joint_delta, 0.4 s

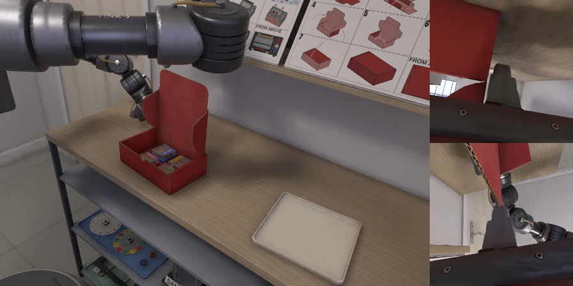R joints 90 44 -80 99 -61 21 62, 559 -156 1106, 5 67 -74, -100 2 -5, 0. L joints 62 3 -85 54 -37 16 44, 574 -138 862, -1 -82 -58, 100 -1 0, 0. Torso joints 794. Base. Camera -77 -866 1417, 67 53 -52, 65 -75 7

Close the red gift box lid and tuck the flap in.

R477515505538513477511501 L498502501504500498500500 B500500500
